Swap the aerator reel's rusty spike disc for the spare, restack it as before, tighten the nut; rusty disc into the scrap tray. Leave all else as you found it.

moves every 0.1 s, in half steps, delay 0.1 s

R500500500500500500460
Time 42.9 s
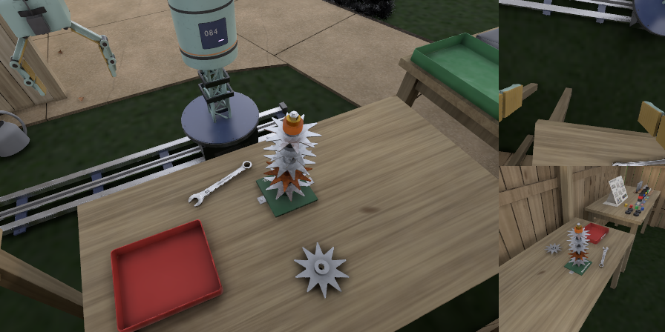C551 R377617421500600500591500541176e406443494

R509506495500500500460
R523512490500498500460
R545526480500492500460
R567540468500482500460
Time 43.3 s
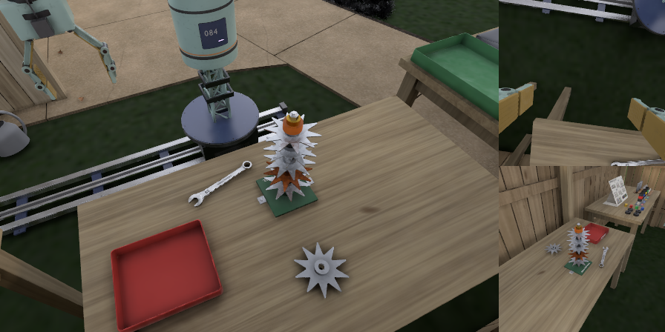C551 R382619419500600500590500543137e408445491

R580548460500468500460
R588550459500454500460
R589550461499444498460
R591552457499438498460
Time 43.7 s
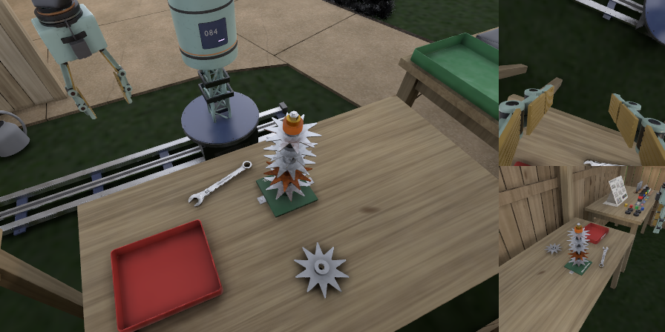C551 R398629412499600501576500565087e415450482

R591552457499436498470
R589552458498436497500
R589552458498438497500
R589552458498438497500
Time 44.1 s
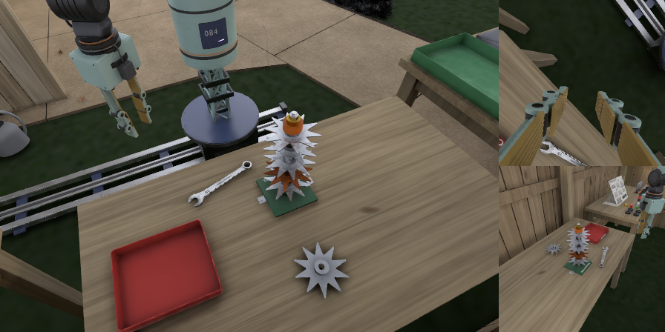C551 R418640402499600502538499593050e426459471

R591552457496436498500
R589552458496436498500
R589552458498438497500
R589552458498438497500
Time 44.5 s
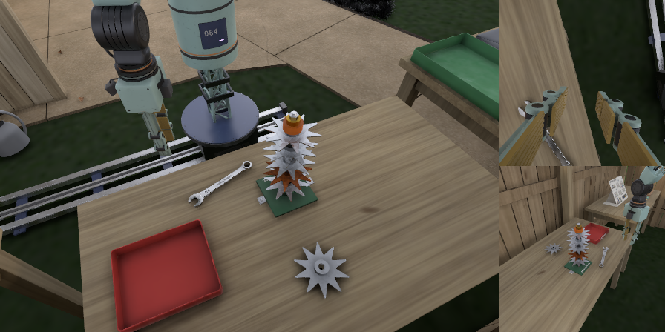C551 R437651393499600501491499600050e438469461

R589552458498440497500
R588550459498442497500
R583548460498452497500
R578546464498464497500
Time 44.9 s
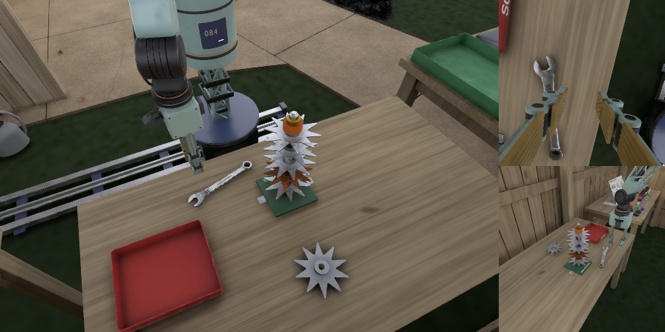C551 R456663385499600502449498586050e451480453

R565538469496478498500
R547528476495490497500
R529516485
R515508490498500497500
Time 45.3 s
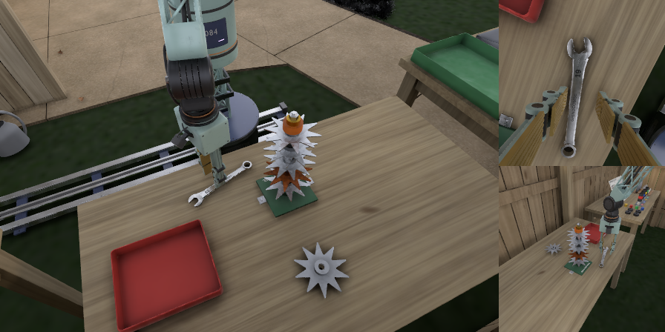C551 R469670379499600501437499578050e461490448

hold
R502500499
hold
hold
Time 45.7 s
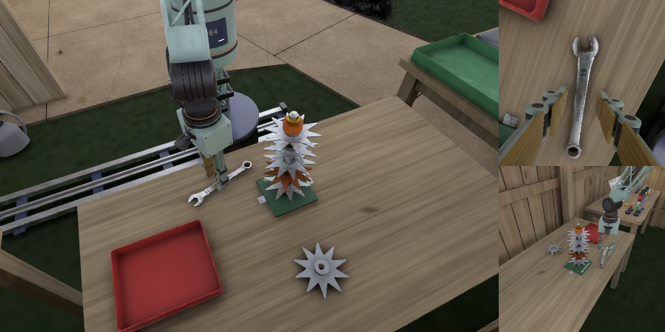C551 R471671378500600500437500578050e462491447

hold
R500502500
R500508500
R502512499
R500512497
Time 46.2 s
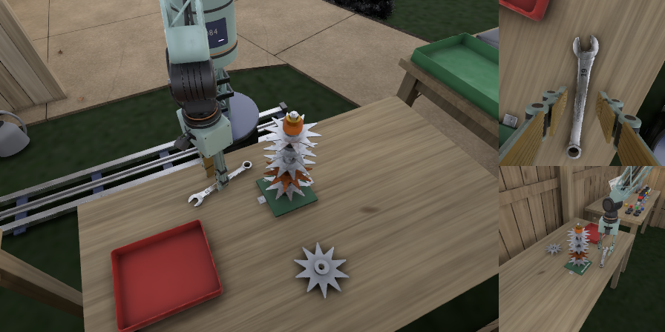C551 R471671378500600500437500578050e461491447

R500510500
R500510500
R500510500
R500512500
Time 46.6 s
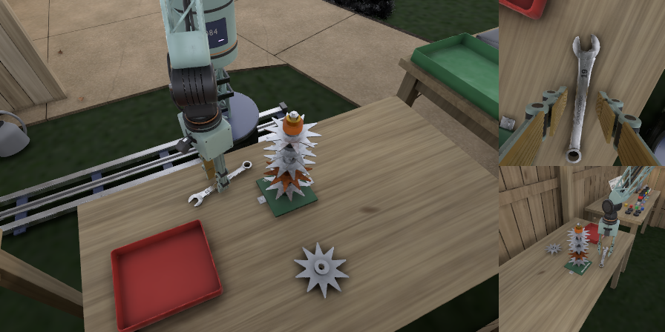C551 R471674378500600500437500578050e462494446

R500512500
R500512500
R500510500
R500510500
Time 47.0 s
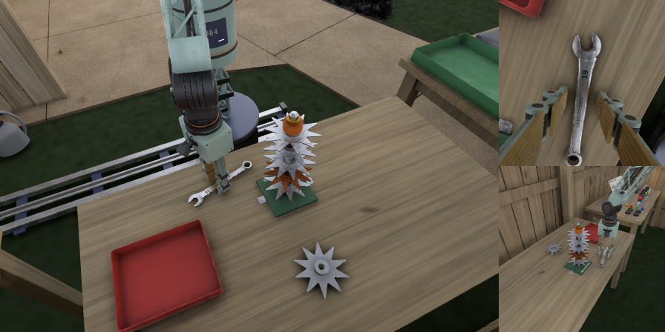C551 R471677378500600500437500578050e462496445

R500510500
R500500500
hold
hold
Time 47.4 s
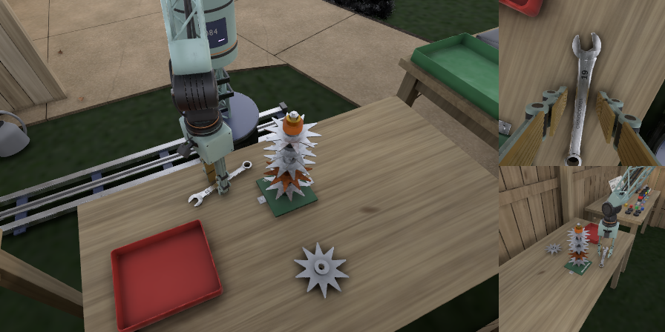C551 R471677378500600500437500578050e462496445

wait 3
R500500500500500500490
R500500500500500500490
R500500500500500500490
R500500500500500500461
hold
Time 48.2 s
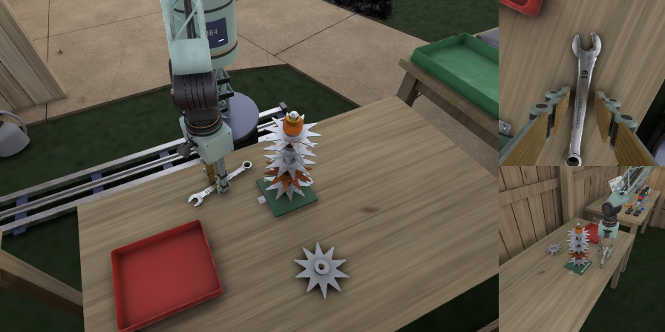C551 R471677378500600500437500578040e462496445

hold
hold
hold
hold
hold
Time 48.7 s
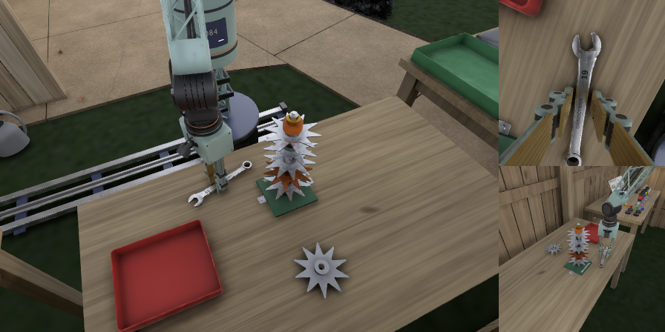C551 R471677378500600500437500578025e462496445

hold
hold
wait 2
R500484500
R500462500
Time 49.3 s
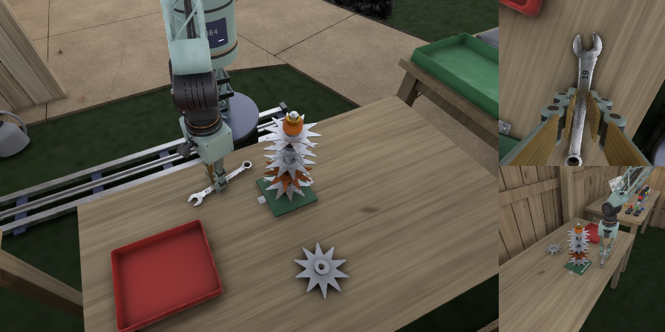C551 R471676378500600500437500578020e462495445

R500428500
R502404499
R506388501
R511388501
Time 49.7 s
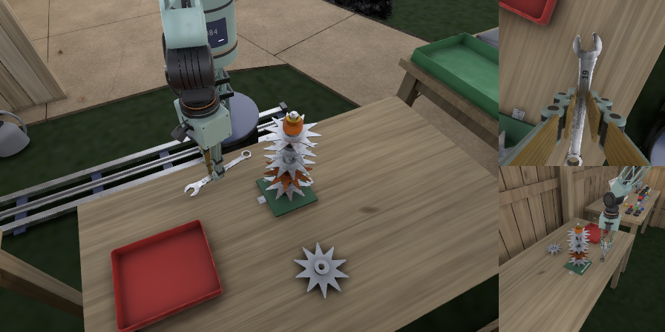C551 R471661378500600499437501578020e461486450

R519392505
R529392508
R539394510
R547400511
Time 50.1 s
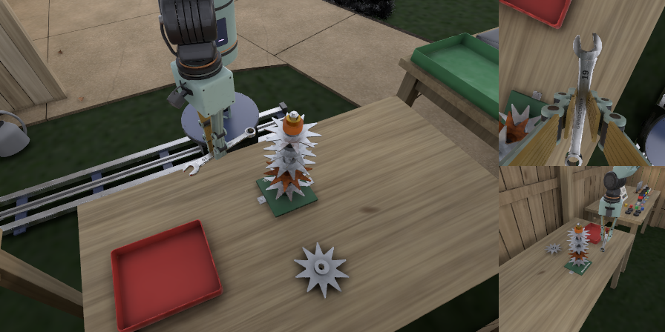C551 R476637379500600499437501578020e462471461

R557404514
R564410516
R572418520
R578426522
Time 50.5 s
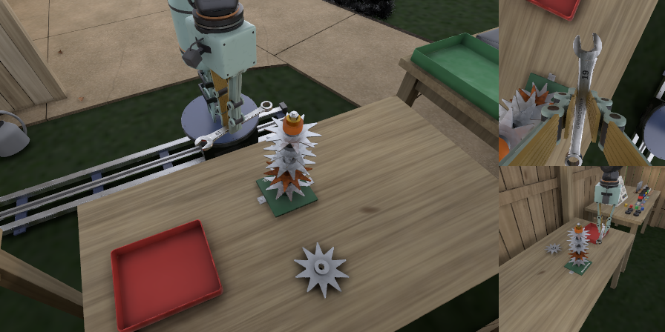C551 R490615383500600499437500578020e470457474

R586432522
R588438522
R593446524
R595452524
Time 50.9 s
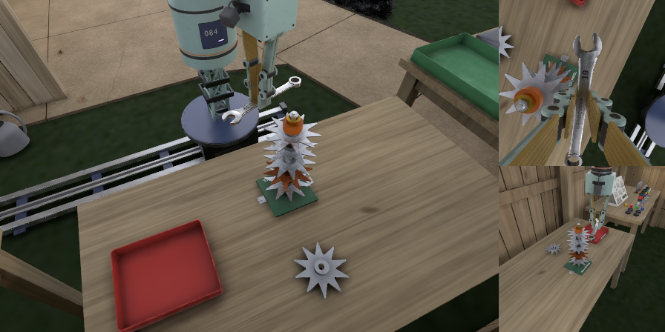C551 R507603388499600499437500578020e476453481

R593458524
R584468523
R565480518
R548488513
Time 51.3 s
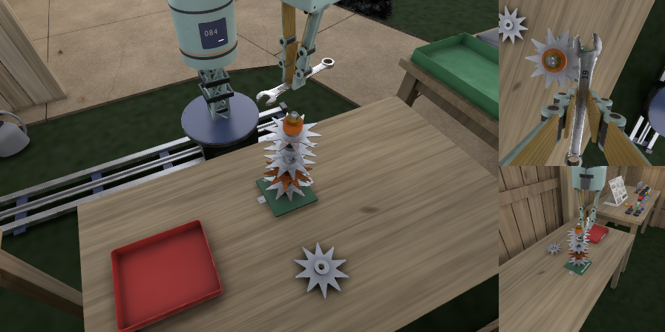C551 R527594393499600500437500578020e487450487

R528494506
R515496503
hold
hold
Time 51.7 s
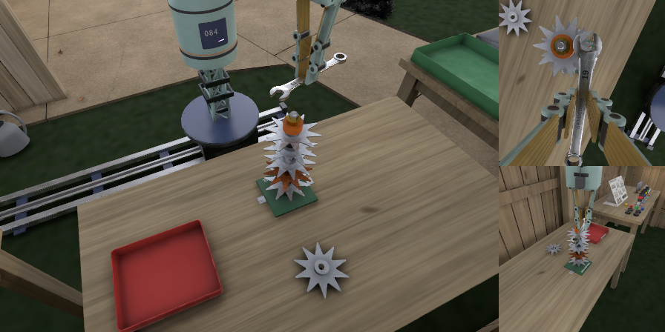C551 R531593394500600500437500578020e489450488

hold
R513504500
R528508501
R549520497
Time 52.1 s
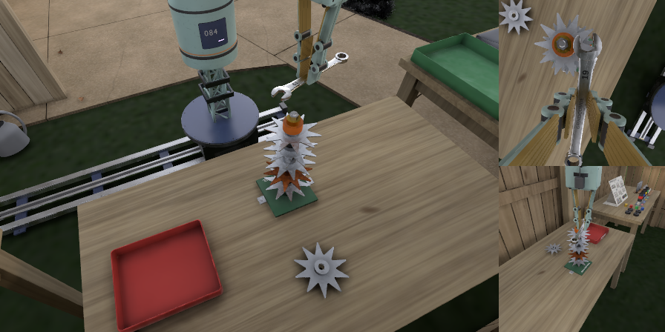C551 R534594394500600500437500578020e490451487

R558526493
R545532490500502500500
R523530487
R506520488
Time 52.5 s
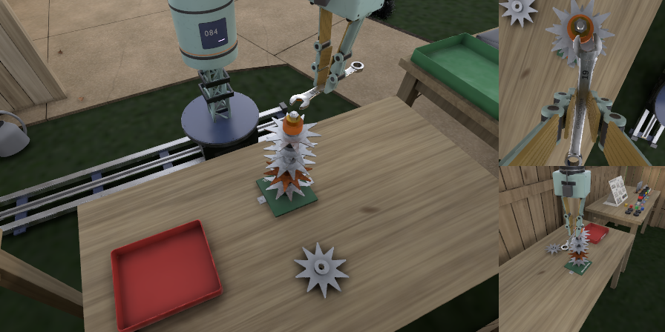C551 R543600393498600501438498578020e497457484

R498512491
hold
hold
hold
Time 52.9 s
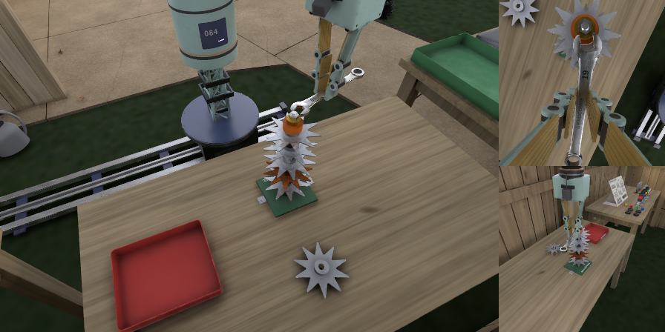C551 R543603391500600500438500578020e497459482

hold
hold
R498498497
R494498492
R493500491
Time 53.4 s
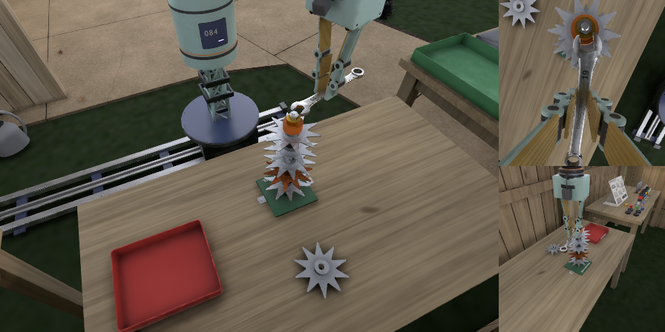C551 R543602391500600500438500578020e497459482

R493500491
R493498491
R493498491
R494500492
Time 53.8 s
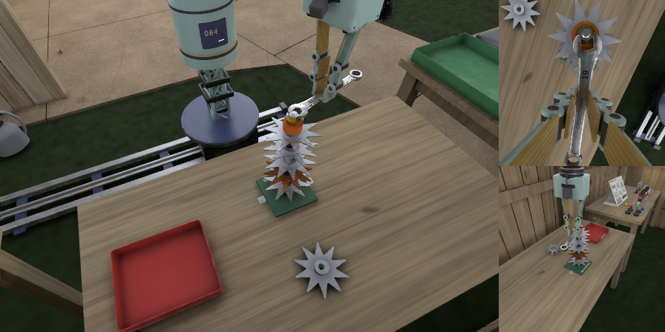C551 R541602389500600500438500578020e496460481

R494500492
R494498492
R494498492
hold
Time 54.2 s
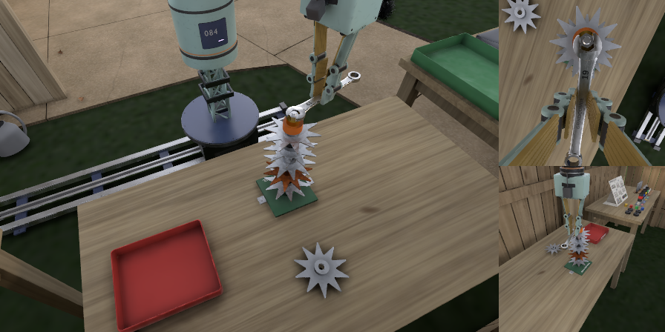C551 R540602387500600500438500578020e495461480

hold
hold
R498500504500494500500
R493500508500488500500
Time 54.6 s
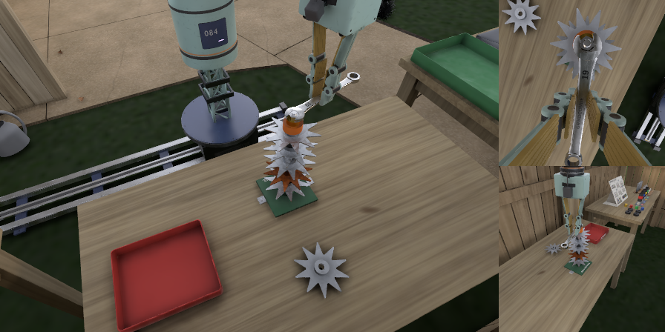C551 R540602387500600500438500578020e495461480

R490498510500484500500
R487498513500478500500
R482498516501472502500
R479498519501468502500
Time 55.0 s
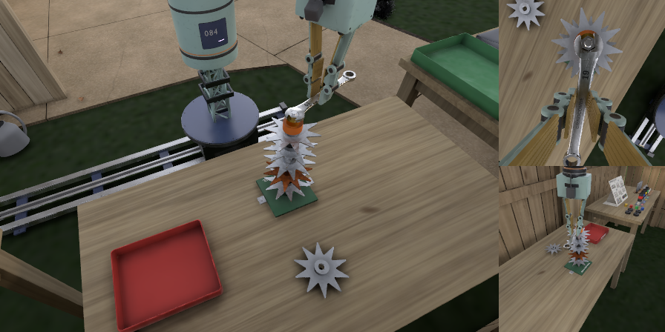C551 R538603388501600499430501572020e494459481

R476498519502466503500
R477498516502468503500
R477498513502470503500
R477498510502472503500
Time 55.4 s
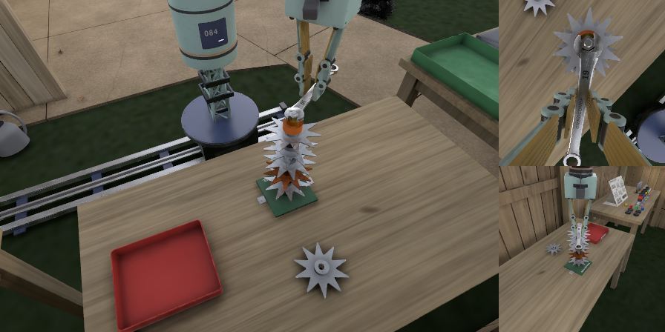C551 R533603392501600499413502550020e490455484

R485498507502482503500
hold
hold
hold
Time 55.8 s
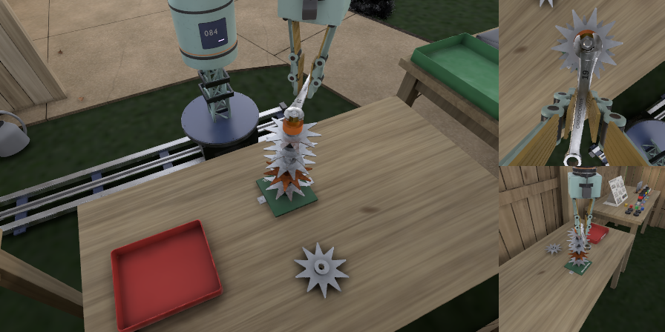C551 R531602393501600501408501540020e490454484

R502500516
R503498530
R503498549
R498498555
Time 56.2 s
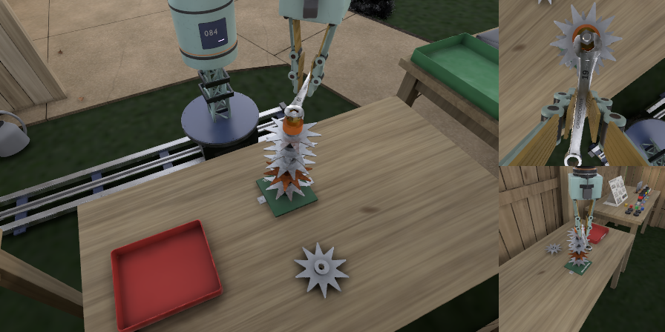C551 R531602397501600500408500540020e490451487

R481500548501502502500
R462504530503504500500
R437512504503506500500
R416516484503510500500
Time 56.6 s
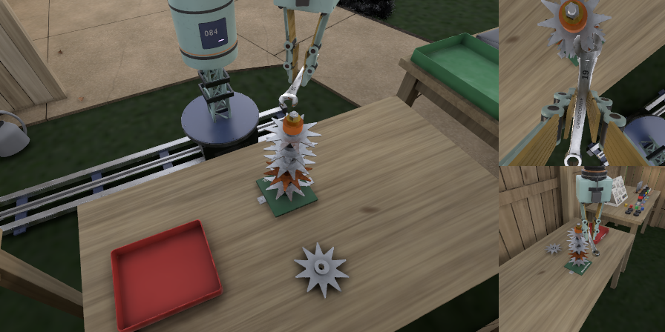C551 R527603405500600499409500541020e488447492

R408524470502514499500
R408530463500516500500
R410538456500516503500
R413542454500518503500
